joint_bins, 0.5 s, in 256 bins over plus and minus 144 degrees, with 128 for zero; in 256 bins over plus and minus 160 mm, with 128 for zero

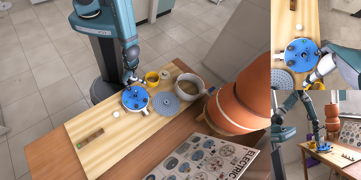R joints -50 41 120 19 136, 325 340 121, -6 59 -81, 6 -80 -59, 96, tips 15 -12 123, 24 106 124, 7 112 125. Torso joints 728. Base. Camera 732 419 748, -51 -10 -86, -23 97 2

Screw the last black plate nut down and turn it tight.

130 127 130 127 74 255 128 128 128 127 127 129 127 123 130 128 128 128 128
